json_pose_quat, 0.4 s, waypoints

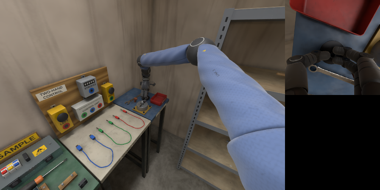R 993 -258 12, -1 0 -100, -86 51 1, 6, tips 0 -18 158, 15 10 161, -15 11 160. Base. Head -13 31. Camera 146 -26 582, 83 -20 -53, -23 -97 0
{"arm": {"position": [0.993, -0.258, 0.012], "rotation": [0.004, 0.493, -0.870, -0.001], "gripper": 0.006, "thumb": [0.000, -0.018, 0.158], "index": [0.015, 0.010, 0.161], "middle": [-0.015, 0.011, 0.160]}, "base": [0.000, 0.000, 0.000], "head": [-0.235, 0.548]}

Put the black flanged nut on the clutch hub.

{"arm": {"position": [0.994, -0.257, 0.065], "rotation": [0.002, 0.651, -0.759, 0.000], "gripper": 0.000, "thumb": [0.000, -0.005, 0.151], "index": [0.015, -0.003, 0.152], "middle": [-0.015, -0.001, 0.153]}, "head": [-0.233, 0.545]}
